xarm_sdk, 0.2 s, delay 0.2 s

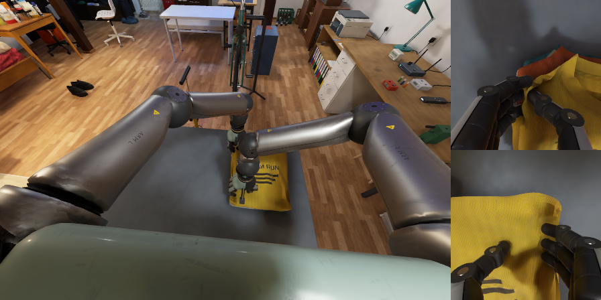R 381 -46 86, -1 0 -100, 0 100 0, 43, tips 0 -32 145, 23 30 146, 0 29 146, -23 29 147. L 616 -7 85, 0 0 -100, -1 -100 0, 1, tips 0 11 145, 23 0 145, 0 -8 148, -23 -2 146. Base. Head 5 55. Camera 128 5 758, 57 5 -82, 9 -100 0
right.set_servo_cartesian([381.3, -45.8, 85.9, 179.8, -0.3, 179.8])
right.set_gripper_position(288)
right.move_thumb(0.0, -31.5, 144.7)
right.move_index(23.0, 29.8, 146.4)
right.move_middle(0.0, 28.9, 146.5)
right.move_ring(-23.0, 28.8, 146.5)
left.set_servo_cartesian([616.3, -7.0, 85.0, -179.9, -0.3, -0.7])
left.set_gripper_position(8)
left.move_thumb(0.0, 10.7, 144.9)
left.move_index(23.0, 0.2, 145.0)
left.move_middle(0.0, -8.1, 148.5)
left.move_ring(-23.0, -1.9, 145.7)
base.move(0.0, 0.0, 0.0)
head.move(5.0, 54.9)

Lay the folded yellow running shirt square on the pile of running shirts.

right.set_servo_cartesian([378.1, -43.9, 84.5, 180.0, -0.4, 180.0])
right.set_gripper_position(300)
right.move_thumb(0.0, -31.1, 144.6)
right.move_index(23.0, 31.9, 147.6)
right.move_middle(0.0, 30.2, 147.1)
right.move_ring(-23.0, 32.0, 147.3)
left.set_servo_cartesian([615.0, -5.3, 84.7, -179.9, -0.2, -0.7])
left.set_gripper_position(0)
left.move_thumb(0.0, -2.8, 138.7)
left.move_index(23.0, 3.4, 143.4)
left.move_middle(0.0, 3.7, 143.3)
left.move_ring(-23.0, 2.8, 143.4)
